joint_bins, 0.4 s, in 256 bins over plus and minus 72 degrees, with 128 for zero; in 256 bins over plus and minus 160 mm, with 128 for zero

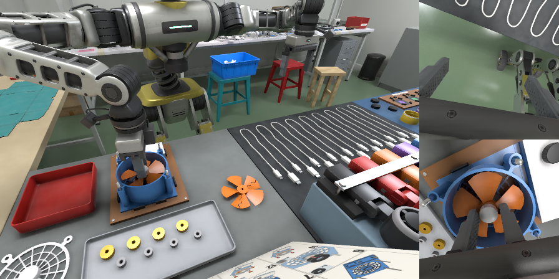R joints 100 56 -111 114 -90 76 -16, 398 -237 870, 0 -1 -100, -96 29 0, 31. L joints 124 100 -107 132 -83 106 -146, 266 381 972, 0 0 -100, 0 -100 0, 110. Torso joints 368. Base. Camera 789 -259 1223, -70 38 -60, 47 88 0

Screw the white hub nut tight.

130 128 126 128 129 127 37 71 128 128 128 128 128 128 128 255 127 128 128 128
